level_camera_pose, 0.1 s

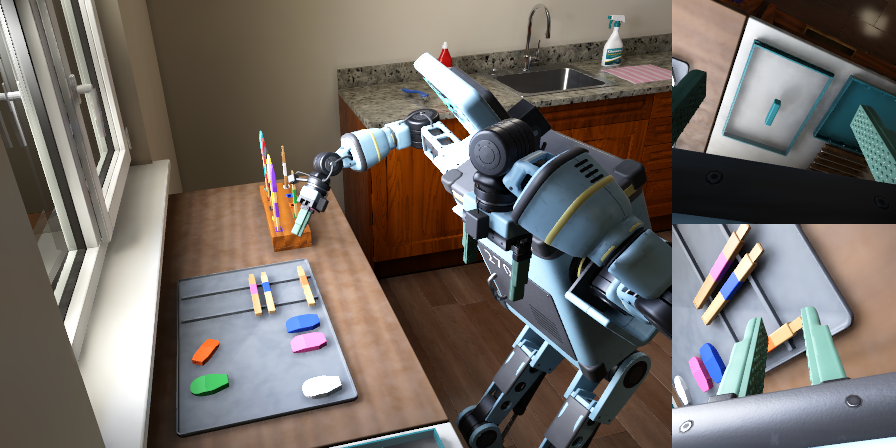R -153 798 1475, -45 76 -47, 14 58 80, 27. L 216 518 789, 0 100 0, 38 0 -92, 110. Base. Camera 903, -3 47 88, 100 6 0
R462699619455576453514558580027 L554629447500600500538500408110 B500500500

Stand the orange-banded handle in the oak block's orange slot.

R462700610466582454539557573027 L554630447
